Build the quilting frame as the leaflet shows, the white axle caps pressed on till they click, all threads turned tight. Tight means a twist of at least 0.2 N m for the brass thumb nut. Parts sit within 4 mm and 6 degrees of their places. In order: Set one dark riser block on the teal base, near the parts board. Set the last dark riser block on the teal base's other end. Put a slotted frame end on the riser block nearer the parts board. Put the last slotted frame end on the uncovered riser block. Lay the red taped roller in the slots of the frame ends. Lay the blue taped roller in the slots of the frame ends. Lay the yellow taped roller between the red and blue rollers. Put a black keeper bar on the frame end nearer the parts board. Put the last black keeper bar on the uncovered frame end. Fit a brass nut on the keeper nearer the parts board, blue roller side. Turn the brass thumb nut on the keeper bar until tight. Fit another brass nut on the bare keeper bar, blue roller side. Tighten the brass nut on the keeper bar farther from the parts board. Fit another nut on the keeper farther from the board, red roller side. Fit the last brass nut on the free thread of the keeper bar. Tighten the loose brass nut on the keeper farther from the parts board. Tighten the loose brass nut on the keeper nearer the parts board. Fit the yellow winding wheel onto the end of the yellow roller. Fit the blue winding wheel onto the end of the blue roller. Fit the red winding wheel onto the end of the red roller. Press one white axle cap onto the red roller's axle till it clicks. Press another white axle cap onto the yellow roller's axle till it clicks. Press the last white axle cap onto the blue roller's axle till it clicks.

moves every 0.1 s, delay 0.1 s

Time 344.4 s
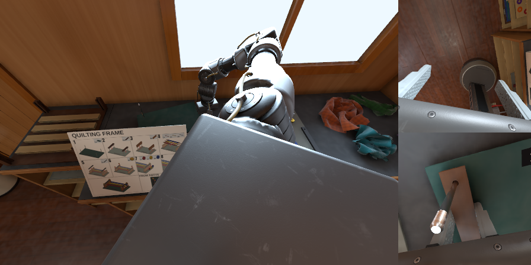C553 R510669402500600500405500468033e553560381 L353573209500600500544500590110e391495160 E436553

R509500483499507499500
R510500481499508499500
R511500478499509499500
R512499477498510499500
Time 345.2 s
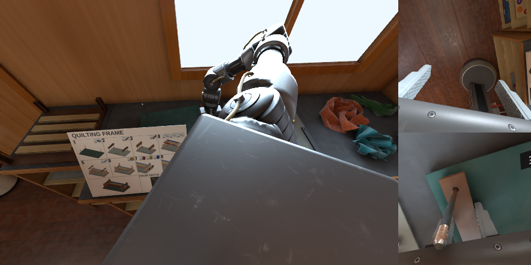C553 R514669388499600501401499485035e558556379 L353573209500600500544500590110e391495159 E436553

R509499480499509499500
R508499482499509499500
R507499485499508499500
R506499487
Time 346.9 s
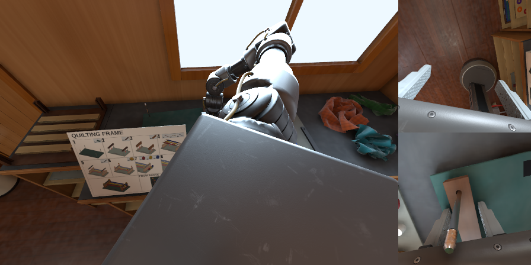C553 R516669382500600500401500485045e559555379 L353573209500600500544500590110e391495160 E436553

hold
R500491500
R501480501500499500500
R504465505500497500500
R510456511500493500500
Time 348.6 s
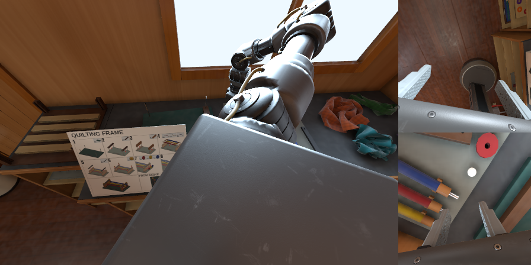C553 R546651406500600499436500423048e575540370 L353573209500600500544500590110e391495160 E436553

R533503505501479500500
R533503503500479500500
R535505501500479500500
R534505499500479500500
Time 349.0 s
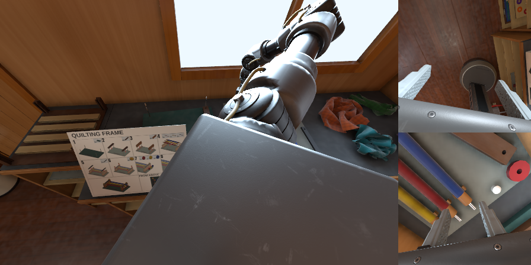C553 R559653408500600500460500408048e577538369 L353573209500600500544500590110e391495160 E436553

R534505496500480500500
R535505494500480500500
R535506492500480500500
R535506489500480500500
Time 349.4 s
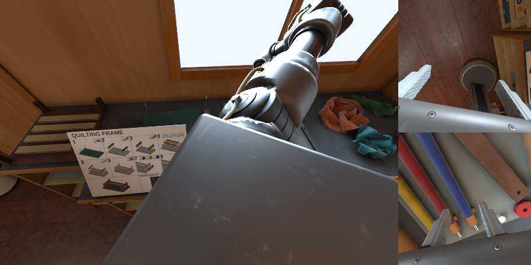C553 R573655407500600500487499401048e579536367 L353573209500600500544500590110e391495160 E436553

R536507486500480500500
R536508485501480500500
R536510483501480500500
R535511481500480500500
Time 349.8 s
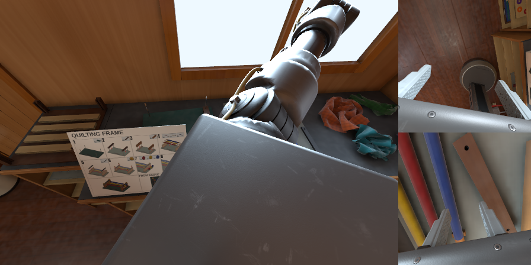C553 R587658402500600500516500401048e580536366 L353573209500600500544500590110e391495160 E436553

R530512482500483500500
R522510487500488500500
R511505493500494500500
hold
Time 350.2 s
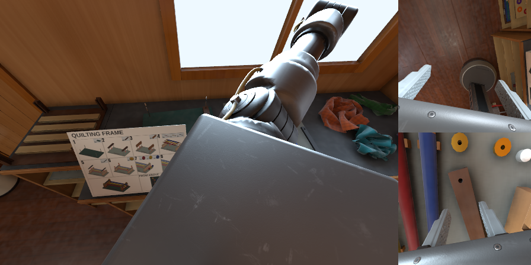C553 R600663395500600500539500408048e581539366 L353573209500600500544500590110e391495160 E436553

R501500499
R500500500
hold
R499502500
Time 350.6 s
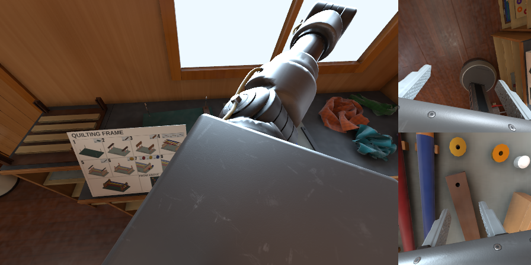C553 R600663395500600500540500408048e581539366 L353573209500600500544500590110e391495160 E436553

R497506499
R495511498500499500500
R494517498
R496518498
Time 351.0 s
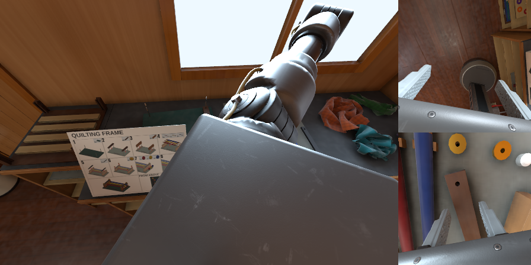C553 R599665395500600500540500408048e580540367 L353573209500600500544500590110e391495160 E436553

R498515499
R499509500
R500504500
hold
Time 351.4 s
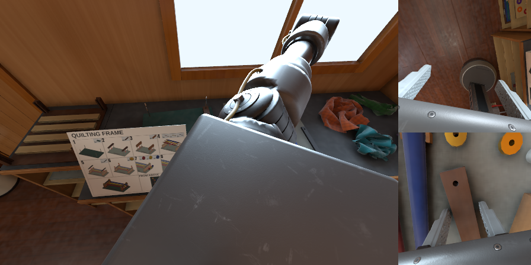C553 R598672394500600500541500409048e577546369 L353573209500600500544500590110e391495160 E436553

hold
hold
R500500500500500500460
R500500500500500500460
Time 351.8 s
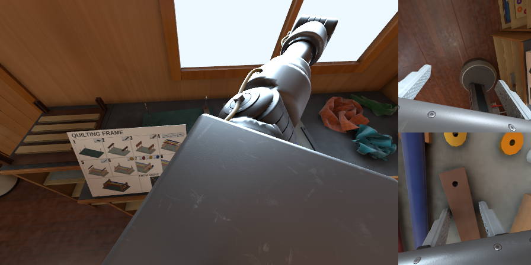C553 R598672394500600500541500409048e577546369 L353573209500600500544500590110e391495160 E436553

R500500500500500500460
R500499500500500500461
hold
hold
hold
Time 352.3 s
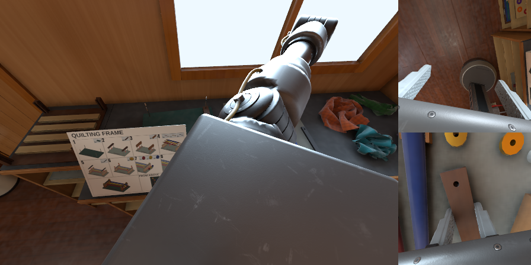C553 R598672394500600500541500409033e577546369 L353573209500600500544500590110e391495160 E436553

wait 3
Re507499495
Re511499492
R500500499500500500500e514499489
Re515503489
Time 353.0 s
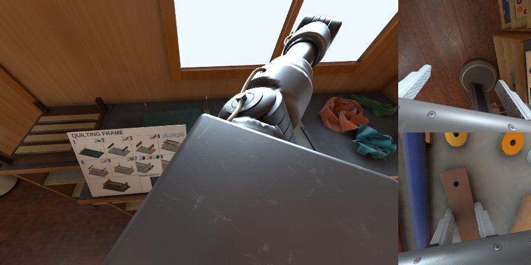C553 R598672394500600500540500409033e580546368 L353573209500600500544500590110e391495160 E436553

Re516502487
Re517504486
Re516504486
Re516507486
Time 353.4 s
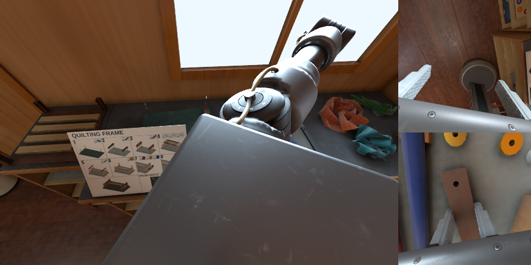C553 R598672394500600500541500409033e587548362 L353574209500600500544500590110e391495160 E436553

Re515509486
Re514510486
R499496500e512506489
R499487500e509495490
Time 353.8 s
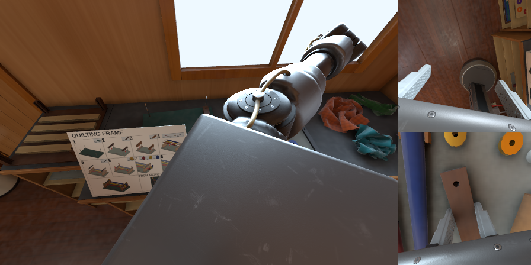C553 R598672394500600500541500409033e593551356 L353573209500600500544500590110e391495160 E436553

R496474500500499500500
R491459500500497500500
R480451500500495500500
R466454500500492500500
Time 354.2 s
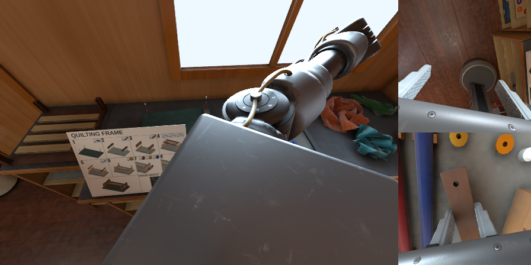C553 R596662394500600500542500409033e595544353 L353573209500600500544500590110e391495160 E436553

R453462501500490500500
R446469502499488501500
R444473502499487501500
R443476502500487501500
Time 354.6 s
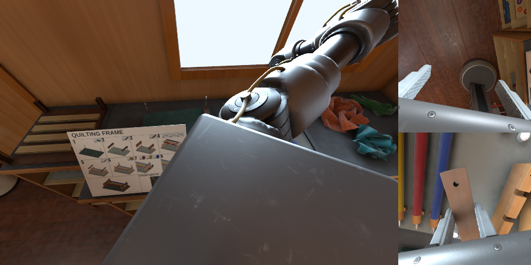C553 R578645395501600500555500417033e592531354 L353573209500600500544500590110e391495160 E436553

R443477501500487500500
R443477501500487500500
R442478501499487500500
R442482502499487501500e483510519
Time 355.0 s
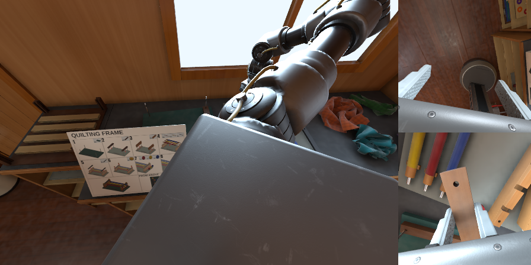C553 R558637395501600500568500427033e588529358 L353573209500600500544500590110e391495160 E436553

R439487502499486501500
R438493502500486501500
R439498502500486500500
R438500502500486500500
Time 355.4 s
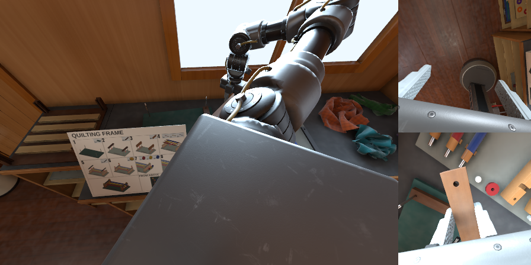C553 R534631396500600500580500441033e579534366 L353573209500600500544500590110e391495160 E436553

R438502502500485500500
R439503501500486500500
R446503501500488500500
R463502500500492501500
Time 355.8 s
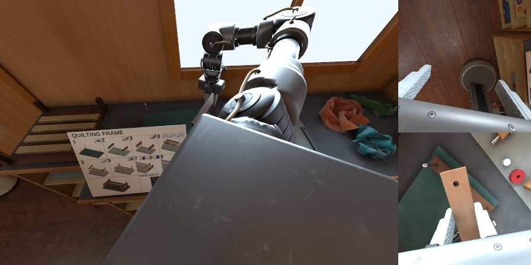C553 R507632397500600500591500460033e560550379 L353573209500600500544500590110e391495160 E436553

R482501500500496501500
R492499500500497500500e493503503
R493498500e492502503
R491499500500498500500e491496503 Le500499500
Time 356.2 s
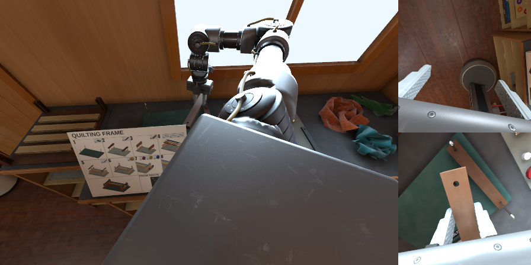C553 R500633397500600500594500465033e556553381 L353573209500600500544500590110e391495160 E436553

R489500500500498500500e492498503
R488499501500497500500e491498503
R489499500e491499503
R492501499499498500500e492500503
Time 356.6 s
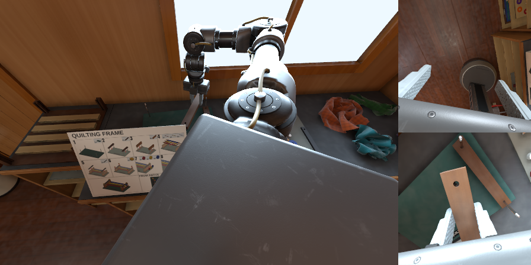C553 R496633397500600500595500468033e552552382 L353574209500600500544500590110e391495160 E436553

R491500499500498500500e492500502
R491500500500498500500e491500502
R490500500500498500500
R480501500500495500500
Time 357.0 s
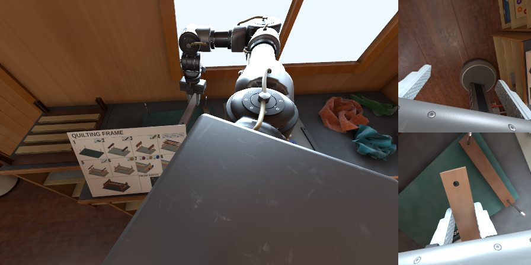C553 R491633397500600500596500471033e547552383 L353573209500600500544500590110e391495160 E436553

R460502501500490500500e463498508
R444504501500487500500e446492509
R437504502500486500500e438486507
R438504501500486500500e437483502
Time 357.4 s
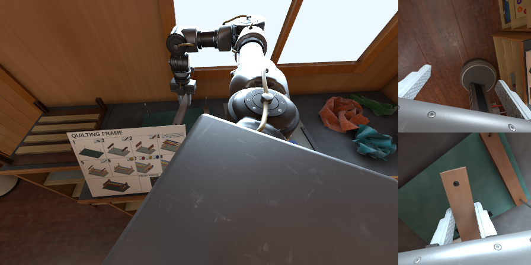C553 R475634398500600500599500485033e528549386 L353573209500600500544500590110e391495160 E436553

R439505501500486500500e434484497
R440506502500486501500e436490493
R442509502500486501500e438500489
R450509501500488501500e446503487
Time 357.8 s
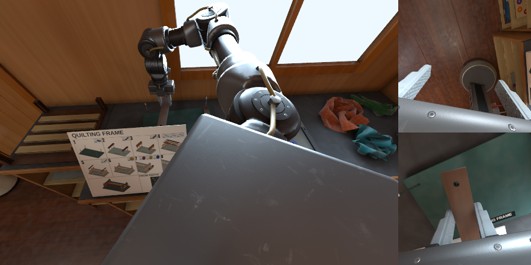C553 R451636399500600500600500504033e502545384 L353573209500600500544500590110e391494160 E436553

R463509500500492500500 Le499500500
R478506500500495500500
R492504500
hold
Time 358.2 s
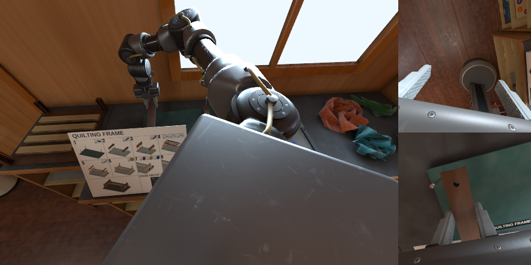C553 R438640399501600500599499515033e491547381 L353574209500600500544500590110e391495160 E436553

R502499500
hold
R499500499
R493500499
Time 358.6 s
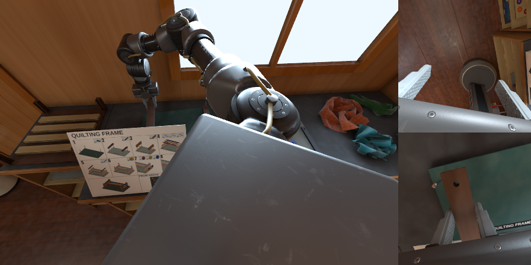C553 R437640399500600500599500515033e490547380 L353573209500600500544500590110e391495160 E436553

R487501498
R482501496501500500500
R480502495
R481501496
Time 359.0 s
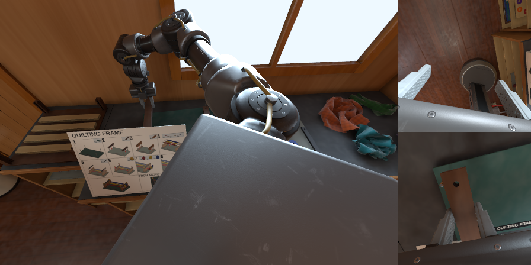C553 R433640398501600500599499515033e486548379 L353573209500600500544500590110e391495160 E436553

R486501497
R493500498
R498500500500500501500
R500502500
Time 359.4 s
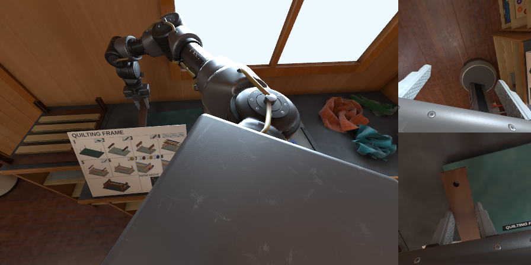C553 R427641397501600501599499515033e480549376 L353573209500600500544500590110e391495160 E436553

R501504500
R501506499
R500505500
R500503500
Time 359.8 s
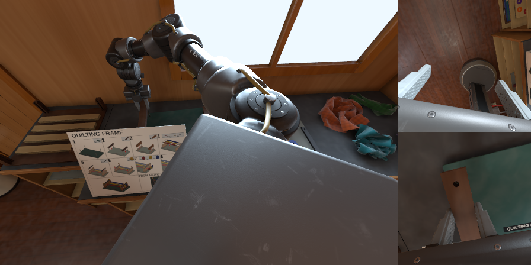C553 R427643397500600501599500515033e480550376 L353573209500600500544500590110e391495160 E436553

hold
hold
R500503500498500497500
R499505500497501495500
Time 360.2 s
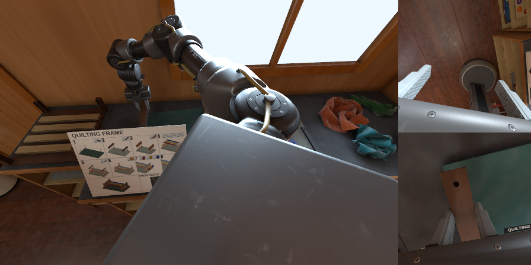C553 R427643397500600501599500515033e480551376 L353573209500600500544500590110e391495160 E436553

R498509500
R499510500
R499507500
hold
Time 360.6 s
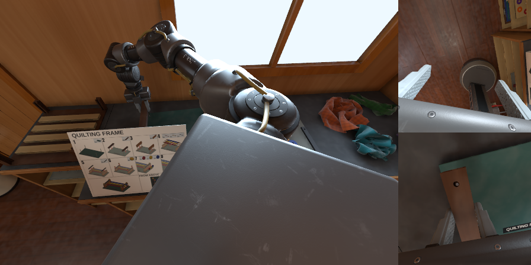C553 R427647397505600498599496515033e475554373 L353573209500600500544500590110e391495160 E436553

R499500500
hold
hold
R500505499502500502500
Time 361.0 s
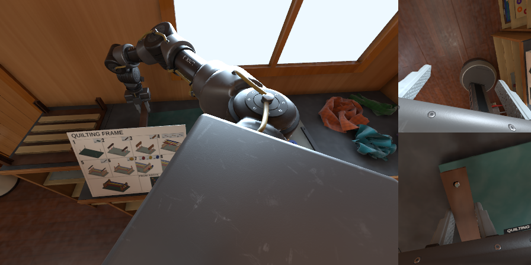C553 R427647397504600498599496515033e474554373 L353573209500600500544500590110e391495160 E436553

R500510499503500504500
R500519499502500504500
R500525500
R500531500
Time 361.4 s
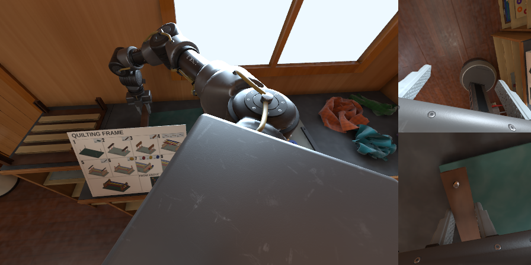C553 R427651397500600501599500515033e478556375 L353573209500600500544500590110e391495160 E436553

R500531500
R500528499
R500524499
R500518500
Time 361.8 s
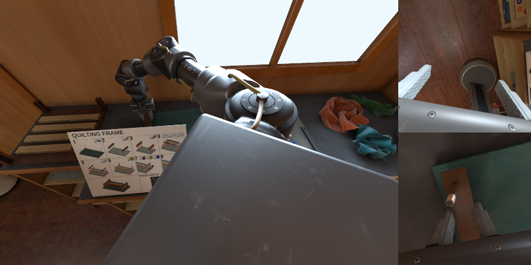C553 R427665397500600500599500515033e475566372 L353573209500600500544500590110e391495160 E436553

R500512500
R500506500
hold
hold
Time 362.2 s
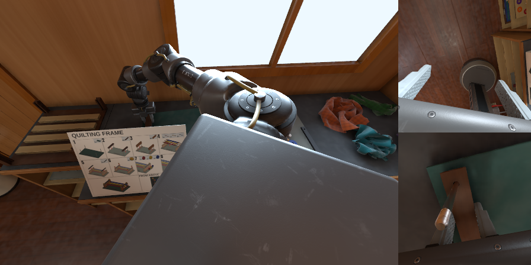C553 R427668398500600500599500515033e473568371 L353573209500600500544500590110e391495160 E436553

hold
R501502503
R501500507500501500500
R502500512500502500500
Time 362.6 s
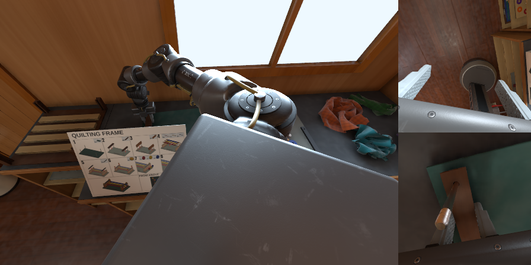C553 R427668398500600500599500515033e473568371 L353573209500600500544500590110e391495160 E436553

R503500516500503500500
R504500516500503500500
R505500516501503500500
R505500512501502500500
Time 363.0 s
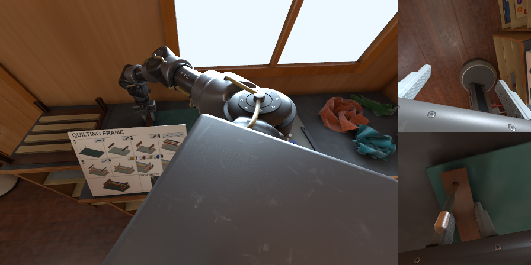C552 R428668402500600500599500512033e472569370 L353573209500600500544500590110e391495160 E436553

R505500510501502500500
R504500508
hold
hold
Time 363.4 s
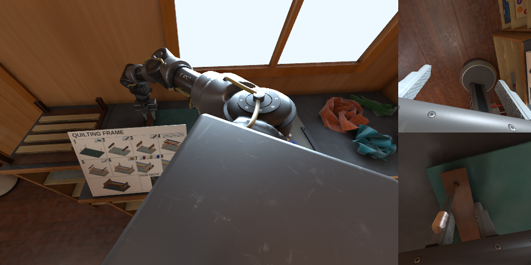C552 R428668404499600500600501509033e472570369 L353573209500600500544500590110e391495160 E436553

hold
R502500502
R500500500500500499513
hold
hold
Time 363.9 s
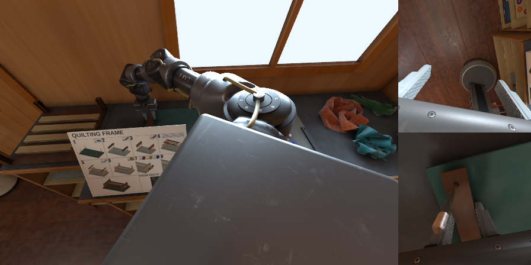C553 R428668404500600500600500509043e471570368 L353573209500600500544500590110e391495160 E436553

hold
hold
R499499499 L500500499
hold
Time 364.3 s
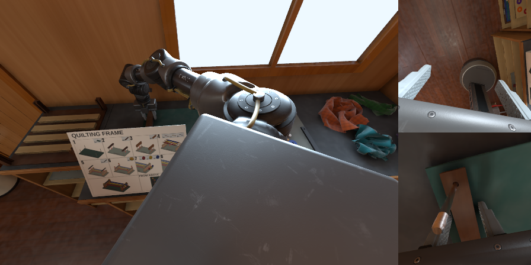C553 R428668404500600500600500509046e471570368 L353573209500600500544500590110e391495160 E436553

R500500500
hold
hold
R501491500
R502479500
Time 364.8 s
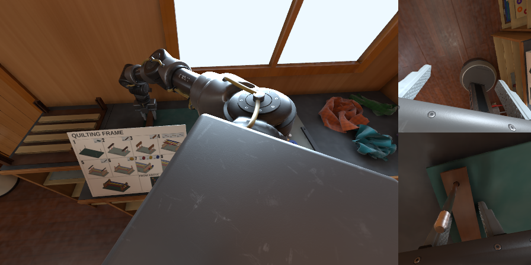C553 R428667404500600500600500509046e471569368 L353573209500600500544500590110e391495160 E436553

R507463499500502500500e521466519
R516455496500504500500e533459525
R532458493500508500500
R546468490500512500490
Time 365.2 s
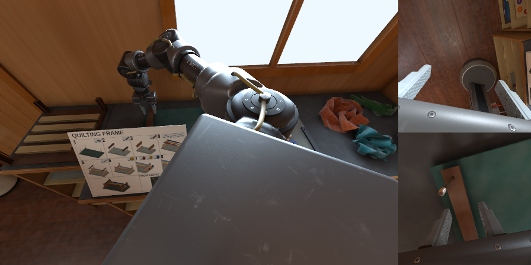C553 R432654403500600500600500505046e479559375 L353573209500600500544500590110e391495160 E436553

R555477488500515500500
R558483488499516500500 L501499501
R558488488499516500500
R559489487499516499500
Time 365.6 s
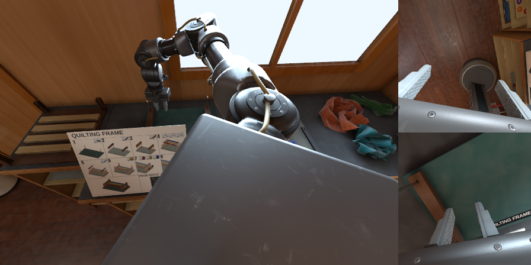C553 R456644398499600501598501483036e510551385 L353573209500600500544500590110e391495160 E436553

R558489487500516499500
R558489487500516500500
R559490487499516500500
R559491487499515500500
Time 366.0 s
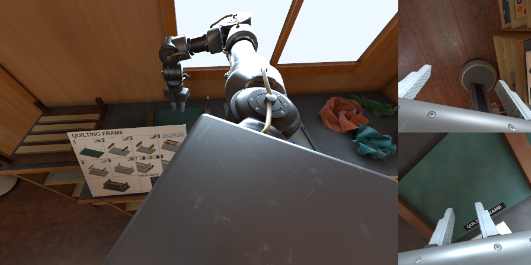C553 R476641394499600501593501464036e529550386 L353573209500600500544500590110e391495160 E436553

R558491488499515499500
R558491488499516499500
R557492487500516500500
R558495487500516500500
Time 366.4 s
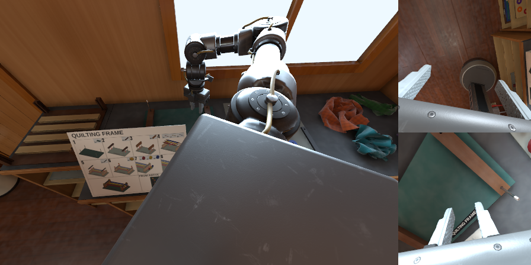C553 R502637388500600500582500442036e559552379 L353573209500600500544500590110e391495160 E436553

R559498487500516500500
R559502487499516500500e553497470
R559505487499516500500e548487467 Le500500500
R558507487499516499500e542478467
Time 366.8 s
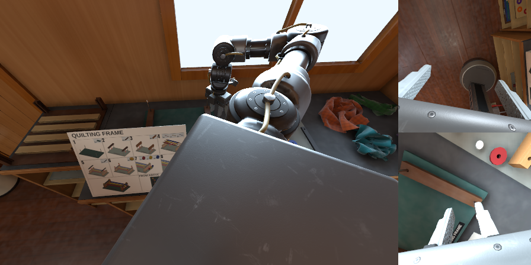C553 R525637383499600500567500426036e581551367 L353573209500600500544500590110e391495160 E436553

R558507487500516499500e539476465
R557507488500515500500
R558508488500516500500
R558509488500516500500
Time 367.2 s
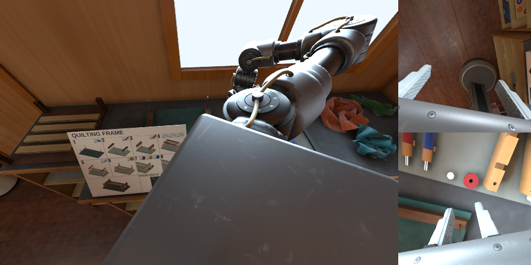C553 R546639379500600500552500414036e593544356 L353573209500600500544500590110e391495160 E436553

R558510488500516500500e529496459
R558510487500515500500e527499458
R557511487500515500500e524501459
R557512487500515500500e520502462
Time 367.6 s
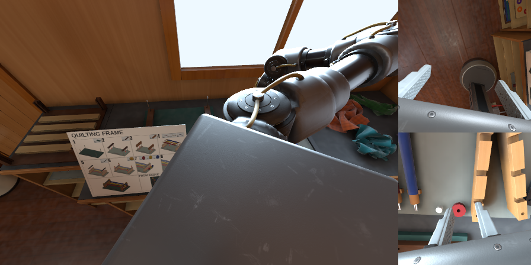C553 R572644373500600500529500404036e607541336 L353573209500600500544500590110e391495160 E436553

R555515488500515500500e517506465
R552517489500515499500
R540517491500511499500
R527513494500507499500
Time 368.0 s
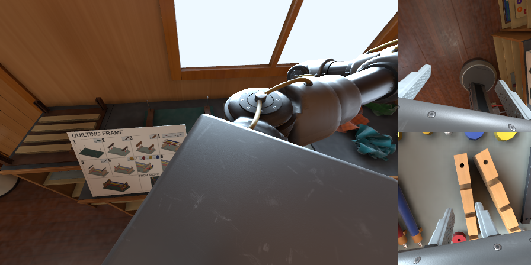C553 R590650369500600500512500401036e611543326 L353573209500600500544500590110e391495160 E436553

R513507498501504500500
hold
R500500500500500500500
hold
